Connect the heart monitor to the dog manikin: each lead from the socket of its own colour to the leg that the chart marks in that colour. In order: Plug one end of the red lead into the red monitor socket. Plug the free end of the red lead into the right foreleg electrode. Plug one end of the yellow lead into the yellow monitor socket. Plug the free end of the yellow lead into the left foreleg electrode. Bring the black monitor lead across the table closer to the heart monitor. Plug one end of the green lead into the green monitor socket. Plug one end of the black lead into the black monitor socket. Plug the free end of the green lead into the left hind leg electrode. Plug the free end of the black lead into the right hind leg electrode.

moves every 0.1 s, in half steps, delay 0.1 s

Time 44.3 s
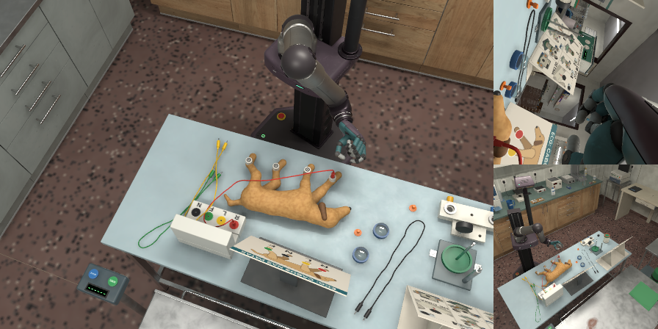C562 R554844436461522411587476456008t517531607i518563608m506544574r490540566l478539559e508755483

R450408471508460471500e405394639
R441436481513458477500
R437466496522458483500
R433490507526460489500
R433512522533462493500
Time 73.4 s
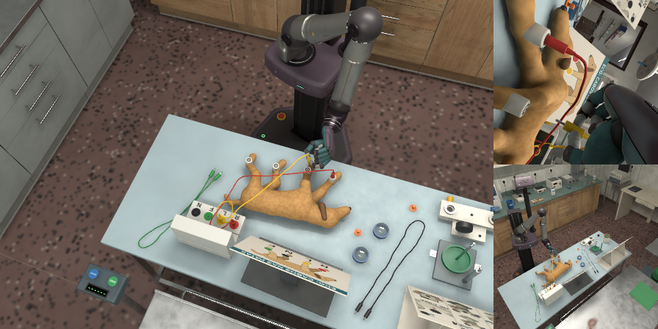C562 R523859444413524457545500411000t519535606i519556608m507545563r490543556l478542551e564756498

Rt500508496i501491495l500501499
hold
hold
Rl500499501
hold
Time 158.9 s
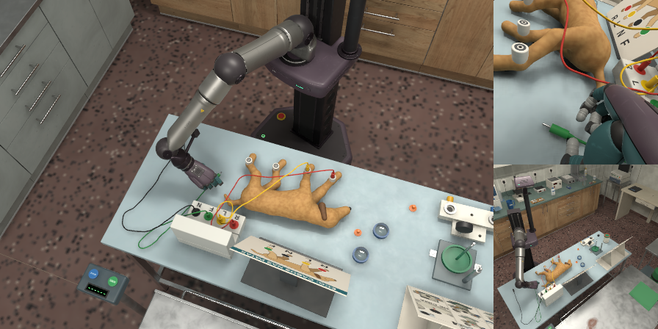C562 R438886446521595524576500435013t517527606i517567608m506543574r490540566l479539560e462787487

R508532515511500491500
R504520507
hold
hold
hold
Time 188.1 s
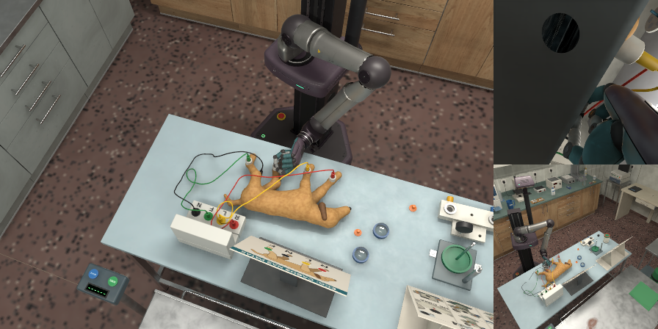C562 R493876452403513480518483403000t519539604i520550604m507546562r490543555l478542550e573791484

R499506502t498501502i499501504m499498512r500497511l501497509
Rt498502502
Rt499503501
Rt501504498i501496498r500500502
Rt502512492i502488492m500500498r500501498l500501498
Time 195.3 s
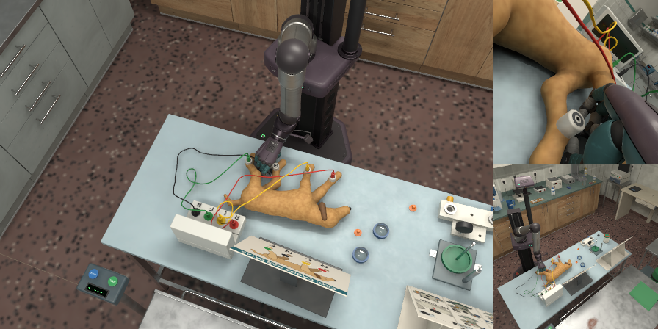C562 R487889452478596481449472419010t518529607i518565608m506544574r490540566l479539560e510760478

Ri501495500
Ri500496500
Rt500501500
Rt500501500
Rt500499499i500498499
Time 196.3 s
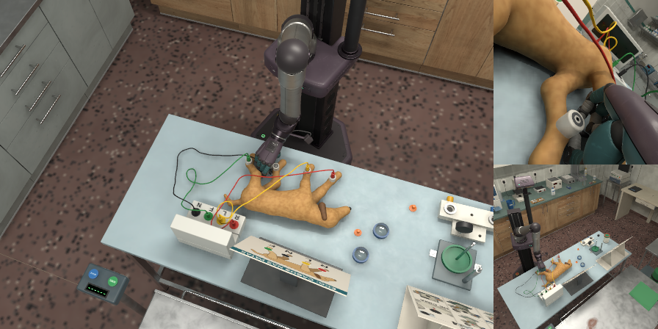C562 R487888453477595481450472418001t518535605i519557607m506544570r490540563l479539557e511760478

R495482511517500522500i501491496m500500497r500500497
R495476511525500528500m500500497r500500497l500500498
R495470511530498534500m500500497r500500497l500500498
R499464510533498537500
R502456509532496539500m500500497r500501498l500501498
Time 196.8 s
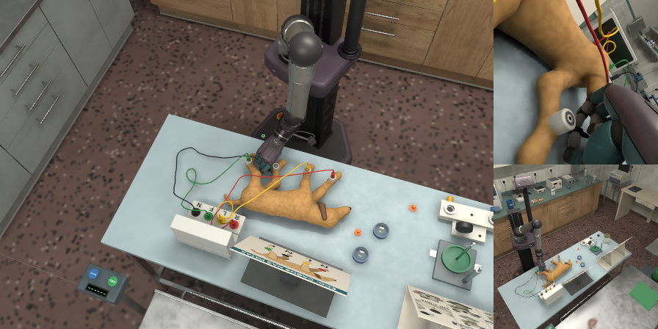C562 R485884455459591496455476414000t518535606i519557608m506544566r490540559l479540553e522755482

R507450506535496537500
R509446505534496535500
R507458504526496526500m500501499r499501499l500501499
hold
R501490502
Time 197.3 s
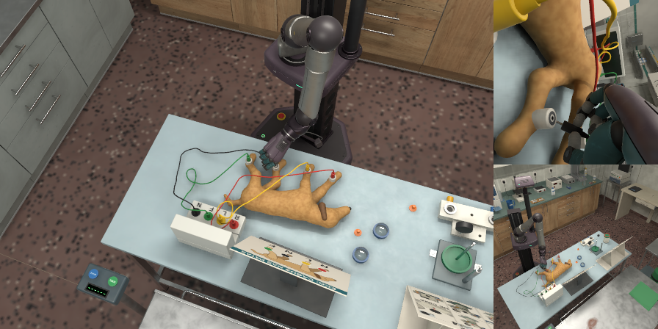C562 R486875456441580511462485409001t518535606i519557608m506544563r490541557l478542551e534749489

Rr500501499
hold
hold
R500488500504492507500t502513493i502487492r500501500
R501478496509484513500t502518490i503483489
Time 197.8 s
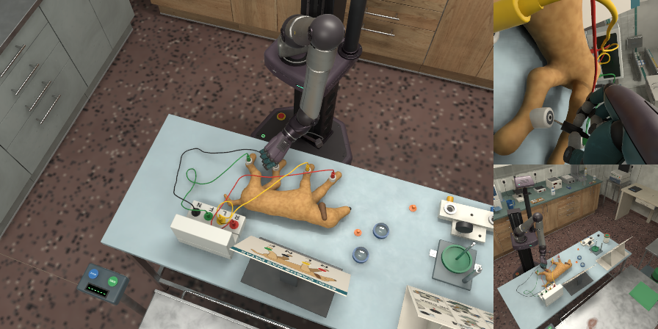C562 R486874456440579512463485408001t518535606i519557608m506545563r490542556l478542551e534749489

R504472495513476519500i503483488
R508472494515474521500i503483489
R510474495516472523500t502513493i502487492m500501499r500501499l500500499
R514478496514470525500t502509496i502491495
R514482496514470525500
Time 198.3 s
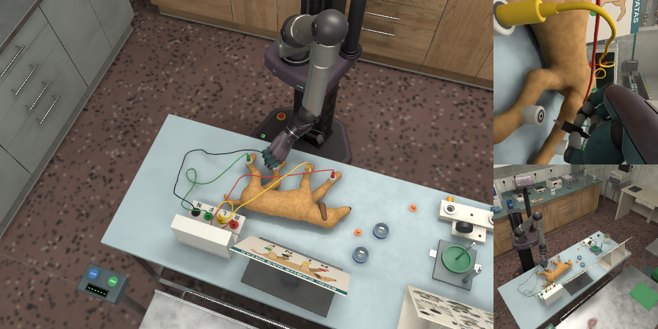C562 R487869454427568507482491402001t518535606i520556608m506545562r490544556l478542550e538747492

R518488497511470526500
R518490497511470526500
R518494497509470526500
R517496499507470527500
R516500501507470527500
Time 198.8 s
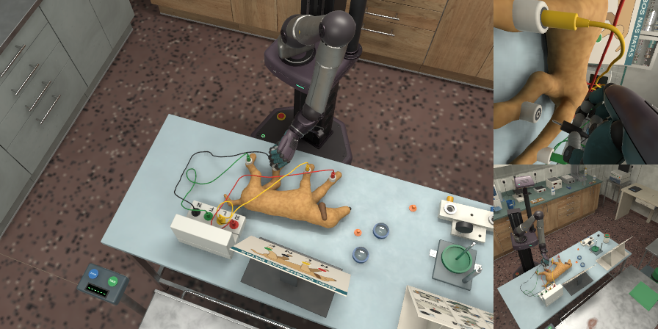C562 R490866453416554495503497400001t518535606i520557609m506546562r490544555l478542550e543750491

R516502501507468527500
R516504501505470526500
R515508500505474526500
R514510502503482526500
R508508502501490519500
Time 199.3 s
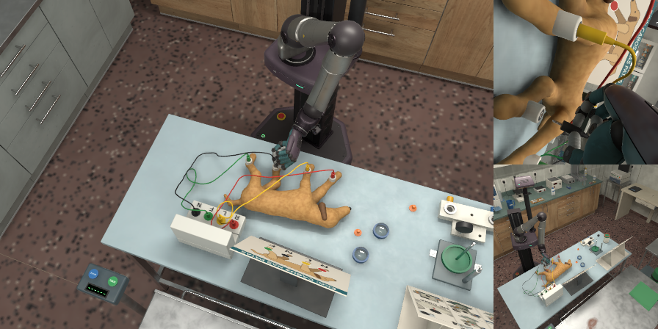C562 R493867452410538481522504403001t518535606i520556609m506546562r490544555l478542550e550757487

hold
R499502502499498504500
R499500502
hold
hold
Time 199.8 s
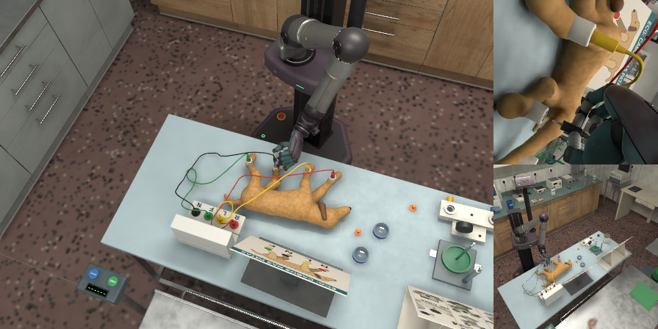C562 R493867452408534478524504403001t518535606i520556609m506546562r490544555l478542550e553760486

R501502502494500507500
R501504502490500512500
R503508503490500512500
R501510502494500507500
R499510504
R499510504
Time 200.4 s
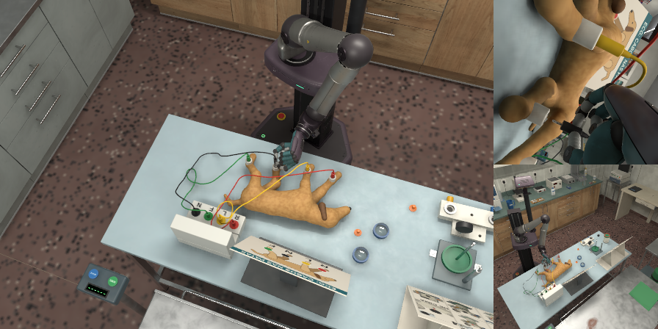C562 R494869452407528477524501403001t518535606i520556609m506546562r490544555l478542550e556766484

R499508504
R499510502
R499508502
R499510502
hold
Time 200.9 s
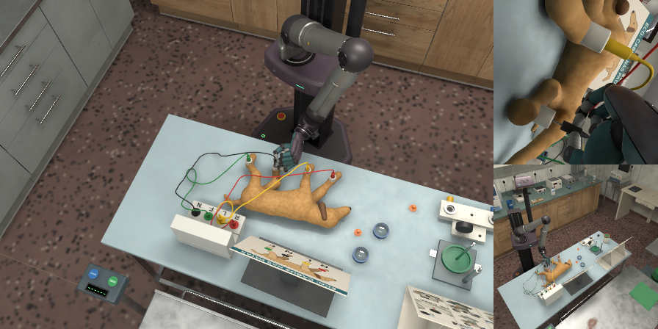C562 R494871452407528477524501403001t518535606i520556609m506546562r490544555l478542550e557768482

hold
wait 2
R499502502
hold
R499504502t503510495i501489493l500500501
R499502502t503512494i501488492
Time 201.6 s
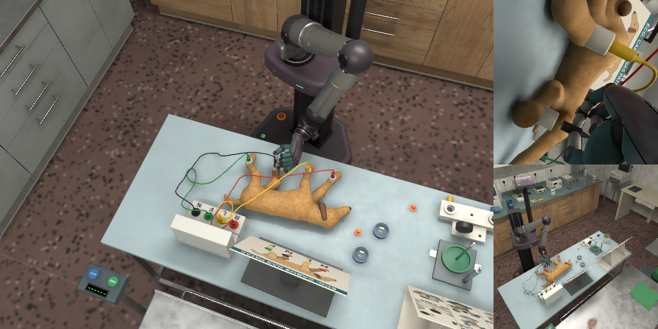C562 R494872452407528477524501403001t518535606i520556608m506546562r490544555l478542550e557769482

Rt503514493i502486491
Rt503516492i502484489
Rt503518490i502483487
Rt504519489i504482487
hold
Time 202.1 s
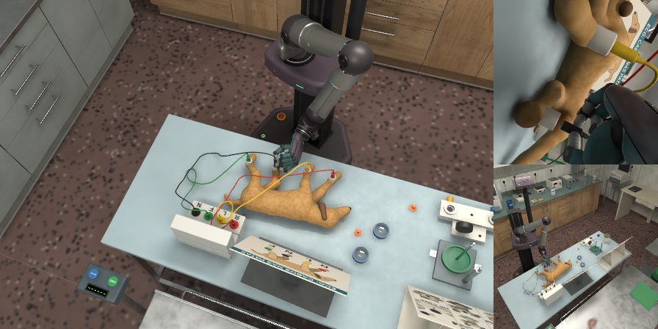C562 R494872452407528477524501403001t518535606i519556608m506546562r490544556l478542551e557770482

R500498500498504499500
R500498500498512499500
R500500500498518499500
R500502500500520500500
R500506500500518500500
R500510500500514500500
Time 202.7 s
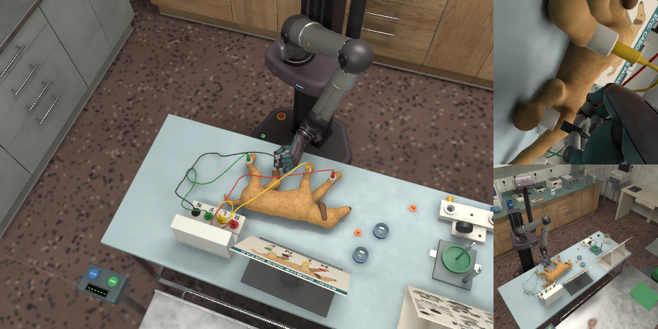C562 R494872452405528486515501401001t518535606i519556608m506546562r490544556l478542551e557769482

R500516500
R499518502
R499520502
R499522502
R500518500
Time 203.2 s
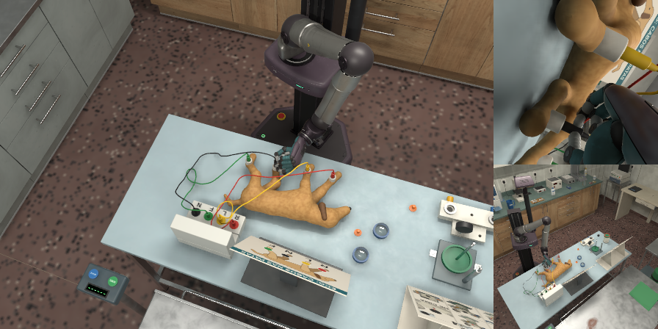C562 R494874452404527490511501401001t517535606i519556608m506546562r490544556l478542551e557771481

hold
Rt503519488
hold
hold
hold
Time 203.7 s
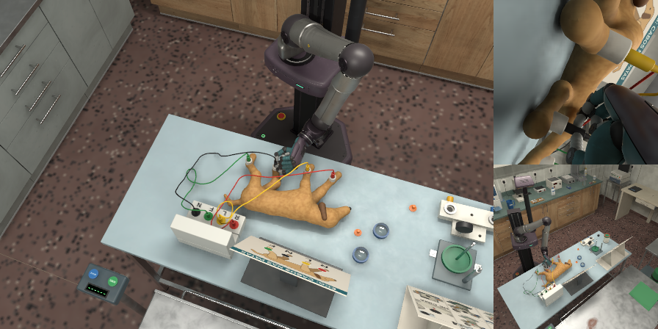C562 R494875452404528490511500401001t514535606i519556608m506546562r490544556l478542551e557772481

hold
R499504502t505515492i503485490l501500500
R499498502t505512495i503488493
R498494501t504509496i502490494
R498492501t504508497i502492495
R498494501t503506497i501493496
Rt502506498i501494497
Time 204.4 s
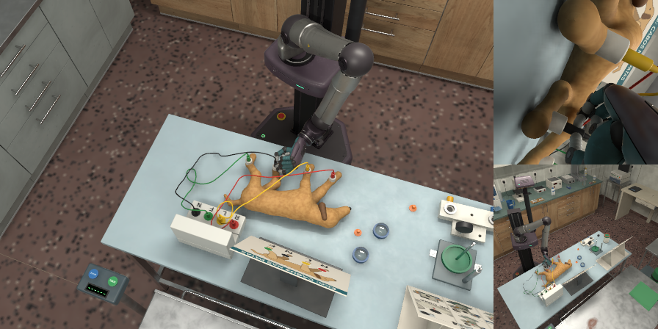C562 R494875452405528490511501401001t516535606i519556608m506546562r490544556l478542551e557771481

Rt502505498i501495497
Rt501505498m500499501r500499500
Ri501496497r500499501
Rt500504498l500500501
Rt500502499i500498499
Rt500500501i500499500m500501499r500501499l500500499
Rt500498500i500502500l500500499
Rt500496500i500504500
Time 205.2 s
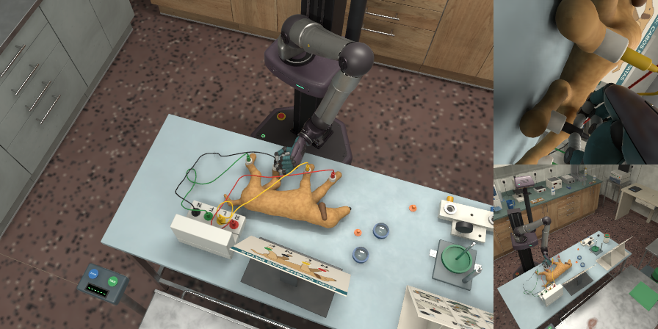C562 R494874452404528490511501401003t517533607i519557608m506545562r490543556l478542551e557770481

Rt500494500i499508500m500499503r500499502l500500501
Rt500494500i499506500m500499506r500497506l500499503
Rt501500500r500498504l501498506
Ri500500499m500500506r500498506l501499504
R508498502m500500506r500499505l501498504
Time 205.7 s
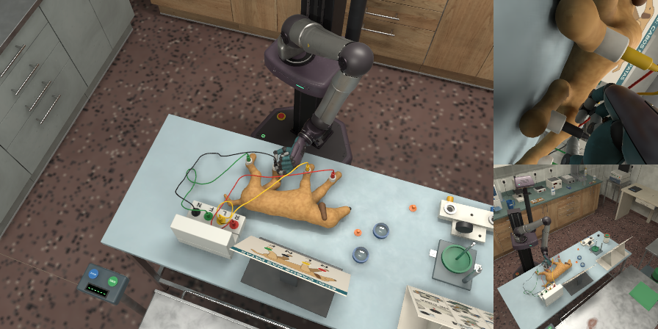C562 R493874452404528490511501401010t518529607i518564608m506544569r490541561l478540556e557770481

R521496506501502498500m500499505l501499503
R536484511500500494500m500499503
R549468517501500484500r500500501l500500502
R546444522502500473500m500500501
R533420522502502463500
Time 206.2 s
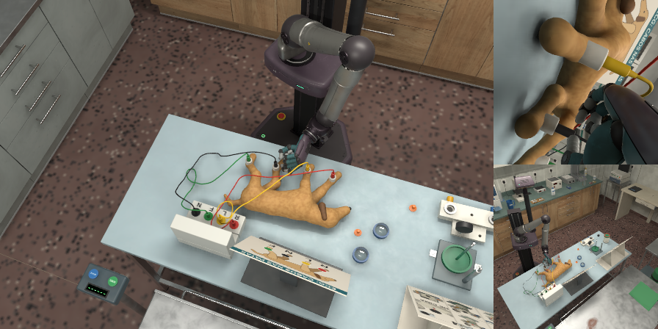C562 R500871454407534490511501401008t518530606i518564607m506543574r490540565l479539559e556762486

R516406523504502457500
R501400523503500453500
R492398527503500453500t498489501i498512500
R485398529503500453500t497484507i497522511r500500501
R480398532503500455500t498478515i497531518
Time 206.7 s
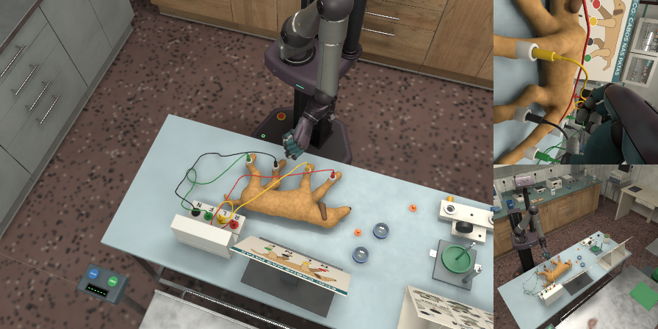C562 R502852458421561492510500401023t516521609i516575611m506543574r490540566l479539559e536733512

R477398535504500457500t498470515i499530513
R483414530502500465500t501474509
R489444522t501483502i501507499
Rt500494499
hold
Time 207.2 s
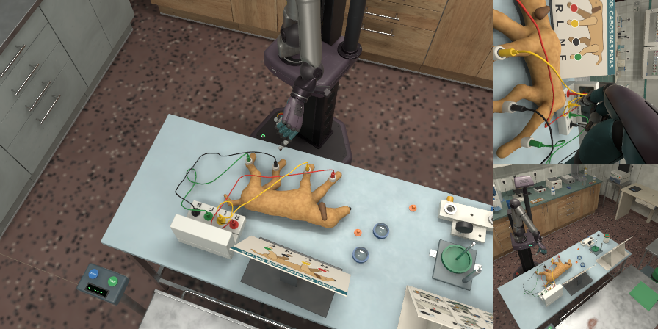C562 R500838464436577493510499401071t516489623i515605624m506543574r490540566l479539560e521723542

Rt499499500
R498498501500500500500
hold
hold
R499500502
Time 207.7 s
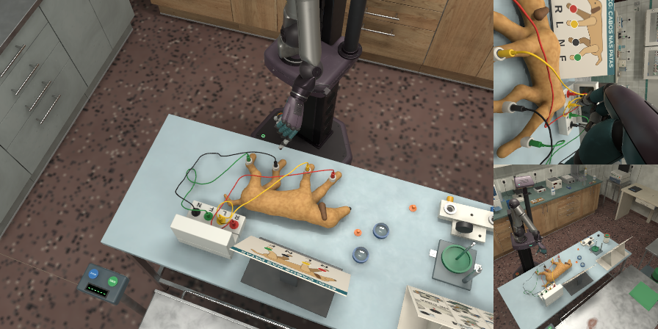C562 R500838463436577493510499401072t515488623i515605624m506543574r490540566l479539560e521723543

hold
hold
hold
hold
hold
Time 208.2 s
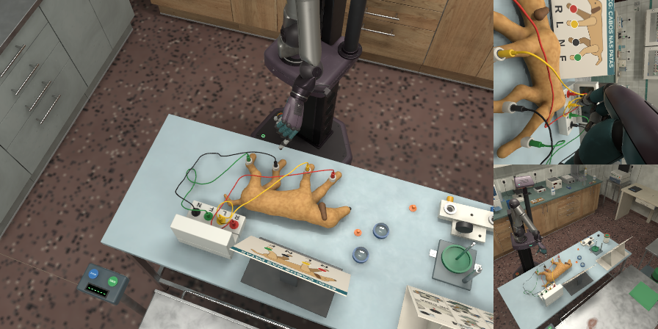C562 R500838463436577493510499401071t515488623i515605624m506543574r490540566l479539560e521723542

done
